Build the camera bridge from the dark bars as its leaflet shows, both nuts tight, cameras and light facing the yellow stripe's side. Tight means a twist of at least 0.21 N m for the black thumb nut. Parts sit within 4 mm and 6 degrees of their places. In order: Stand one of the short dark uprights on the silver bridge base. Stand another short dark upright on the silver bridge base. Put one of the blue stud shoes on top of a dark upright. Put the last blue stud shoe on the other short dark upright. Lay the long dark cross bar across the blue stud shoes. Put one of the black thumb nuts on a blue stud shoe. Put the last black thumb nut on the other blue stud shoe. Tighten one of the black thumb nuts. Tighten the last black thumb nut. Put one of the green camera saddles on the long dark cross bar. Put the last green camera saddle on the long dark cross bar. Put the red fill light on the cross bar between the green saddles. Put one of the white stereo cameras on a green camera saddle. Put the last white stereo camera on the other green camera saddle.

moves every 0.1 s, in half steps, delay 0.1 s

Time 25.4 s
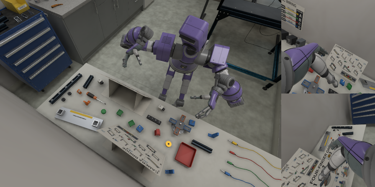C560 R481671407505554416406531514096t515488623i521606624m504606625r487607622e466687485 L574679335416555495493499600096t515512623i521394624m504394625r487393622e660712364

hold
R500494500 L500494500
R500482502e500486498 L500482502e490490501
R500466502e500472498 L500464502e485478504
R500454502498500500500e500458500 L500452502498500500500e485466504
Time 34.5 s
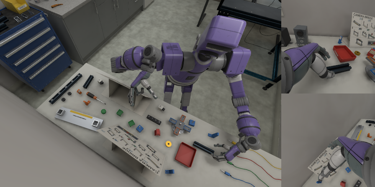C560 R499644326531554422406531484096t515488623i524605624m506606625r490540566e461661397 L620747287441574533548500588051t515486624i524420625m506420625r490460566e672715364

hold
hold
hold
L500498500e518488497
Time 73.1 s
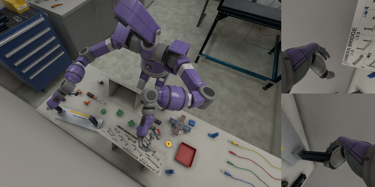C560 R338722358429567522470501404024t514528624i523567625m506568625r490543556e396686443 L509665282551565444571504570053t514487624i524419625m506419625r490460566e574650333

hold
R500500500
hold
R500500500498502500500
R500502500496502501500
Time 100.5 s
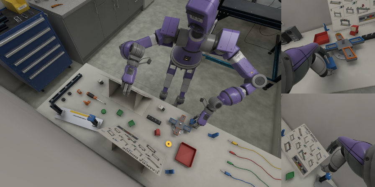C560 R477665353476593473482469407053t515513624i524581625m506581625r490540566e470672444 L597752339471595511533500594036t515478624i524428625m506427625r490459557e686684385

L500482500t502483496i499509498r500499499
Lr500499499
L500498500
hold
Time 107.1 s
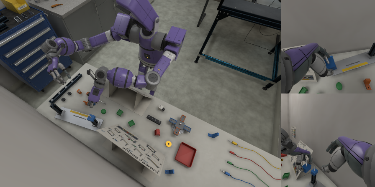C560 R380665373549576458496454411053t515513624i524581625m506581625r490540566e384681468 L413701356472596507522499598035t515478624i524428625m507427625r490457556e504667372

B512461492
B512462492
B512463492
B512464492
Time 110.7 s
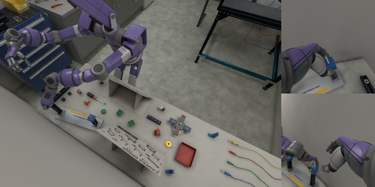C560 R314665394545576454489454412053t515513624i524581625m506581625r490540566e328681487 L336718359473596510530498595035t516478624i523428625m507428625r490457556e432669390

hold
Lt501483496
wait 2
L498498500
hold
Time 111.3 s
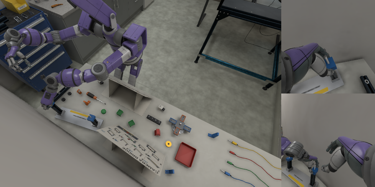C560 R314665394545576454489454412053t515513624i524581625m506581625r490540566e328681487 L336718359473596510530499595035t515478624i523427625m506428625r490457556e431669390

hold
L500500500
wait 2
L502502501
L504504501498500500500
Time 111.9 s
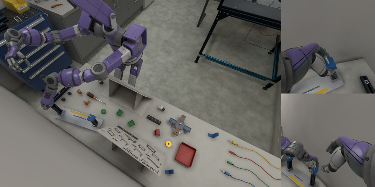C560 R314665394545576454489454412053t515513624i524581625m506581625r490540566e328681487 L336719359473596510530499595035t515478624i523427625m506428625r490457556e432669390

L506506499t500483496
L506506500
L506508500
L504510499
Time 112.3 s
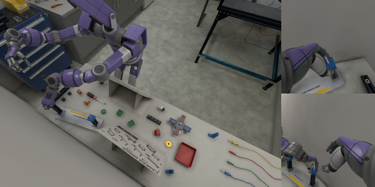C560 R314665394545576454489454412053t515513624i524581625m506581625r490540566e328681487 L337720359472596509530500595035t515478624i523428625m506427625r490457556e433670389

L502512500
L500510500
L500506500
L500506500500502500500t501481495m500509497
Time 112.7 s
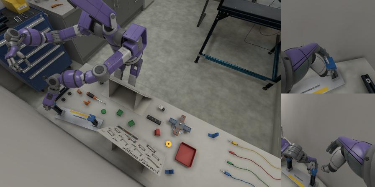C560 R314665394545576454489454412053t515513624i524581625m506581625r490540566e328681487 L337721359472596509530500595035t515478624i523428625m506428625r490457556e433671389

Lt501478494i499511498m500510496
L500504500500500500500t501475493i499512498m500512496
Lt502472491i499513497m499513496
Lt502471491i499514497
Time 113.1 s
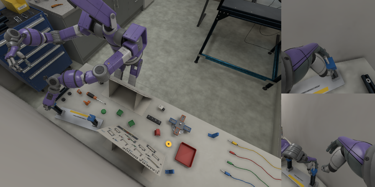C560 R314665394545576454489454412053t515513624i524581625m506581625r490540566e328681487 L337722359472596509530500595035t514478624i523428625m506428624r490457556e434671388

Lt502472492i499513497
L500500500t502473492
L500494500
L500486500t502475493i499512497m500511496
L500484500t502483496i499508499m500508498
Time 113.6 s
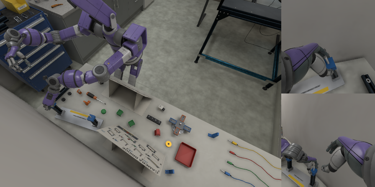C560 R314665394545576454489454412053t515513624i524581625m506581625r490540566e328681487 L337720359472596509530500595035t514478624i523428625m507428624r490457556e434671388

L500486500t502485497i499507499m500507498
L500492500
hold
hold
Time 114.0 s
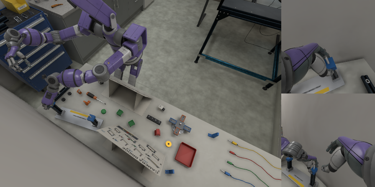C560 R314665394545576454489454412053t515513624i524581625m506581625r490540566e328681487 L337718359472596509530500595036t514479624i523428626m507427625r490457556e434670388

L500502500
hold
L500506500502500501500t502483496i499508498
L500508500
L500510500502498501500
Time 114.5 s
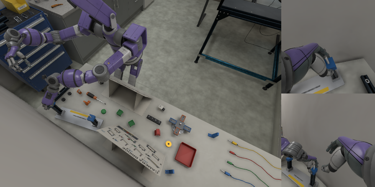C560 R314665394545576454489454412053t515513624i524581625m506581625r490540566e328681487 L337720359472595510530499595036t515478624i523428625m507427625r490457556e434670388

L500510500t502482495i499509498m500508497
L500510500500500502500t502480495m500509497
L500510500i499510498
L500508500t502478495i499511498m499510497
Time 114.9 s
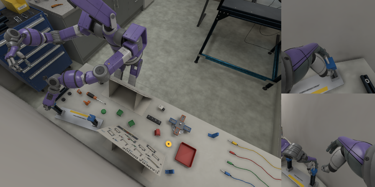C560 R314665394545576454489454412053t515513624i524581625m506581625r490540566e328681487 L337721359470595510530499595035t515478624i523428625m507428624r490457556e434672388

L500508500
Lt502475493i499512497m499511497
Lt503472492i499514497m499513496
Lt502470490i499515496m499514495
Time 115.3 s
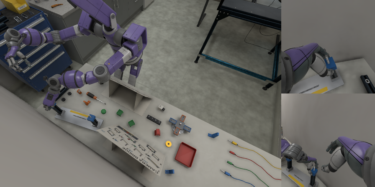C560 R314665394545576454489454412053t515513624i524581625m506581625r490540566e328681487 L337722359470595510530499595035t515478624i523428625m507428624r490457556e434672388

Lt502471491m499514496
Lt502472491m500513496
L502502501
L502498501t502473492i498513497m500512497
L500492500t501475493
L500488500t501479494i499511498m499510497
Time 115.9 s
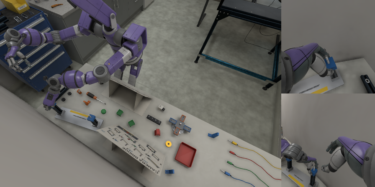C560 R314665394545576454489454412053t515513624i524581625m506581625r490540566e328681487 L337721359471595510530499595035t515478624i523428625m507428625r490457556e434672388

L500486500t501484497i500508499m499507498
L500488500t501485497
hold
Lt501485496i499507498
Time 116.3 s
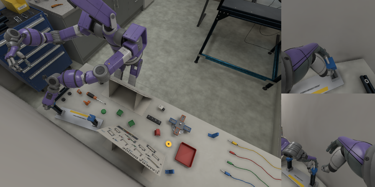C560 R314665394545576454489454412053t515513624i524581625m506581625r490540566e328681487 L337719359470595510530499595036t515478624i523428626m507427625r490457556e434671388

Lt501486497m500506498
Lm500507498
Lt502480495i499509498m500509497
L500502498t502478494i499510498m499510497
